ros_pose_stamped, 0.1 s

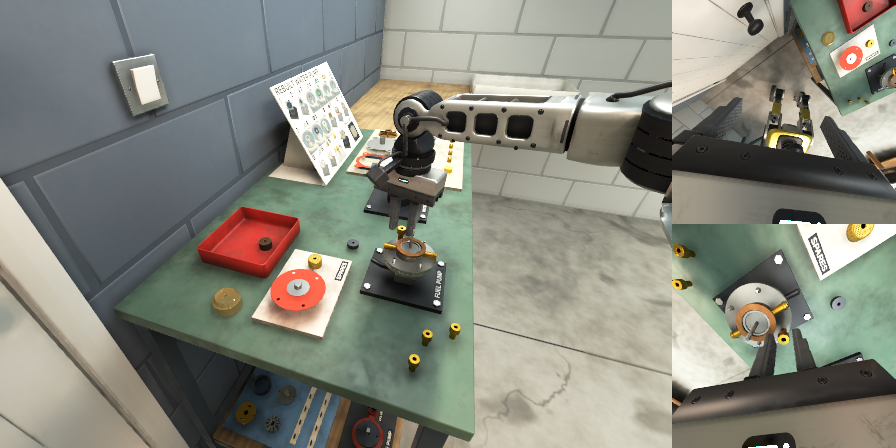R 502 -355 105, 0 0 -100, 87 49 0, 24. L 380 136 457, 0 0 -100, 0 -100 0, 110. Base. Head -25 36. Camera 119 -37 458, 73 -34 -59, -42 -91 0
right_pose: {position: {x: 0.5024, y: -0.3546, z: 0.1046}, orientation: {x: -0.507, y: -0.862, z: 0.000, w: 0.001}}
right_gripper: {position: 0.0239}
left_pose: {position: {x: 0.3804, y: 0.1359, z: 0.4574}, orientation: {x: 1.000, y: 0.000, z: 0.001, w: 0.001}}
left_gripper: {position: 0.1100}
base: {forward: 0.0000, left: 0.0000, turn_left: 0.000}
head: {pan: -0.437, tilt: 0.628}

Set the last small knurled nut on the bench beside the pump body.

right_pose: {position: {x: 0.5024, y: -0.3546, z: 0.1046}, orientation: {x: -0.713, y: -0.701, z: 0.000, w: 0.001}}
left_pose: {position: {x: 0.3803, y: 0.1357, z: 0.4574}, orientation: {x: 1.000, y: 0.000, z: 0.001, w: 0.000}}
base: {forward: -0.0001, left: 0.0000, turn_left: 0.000}
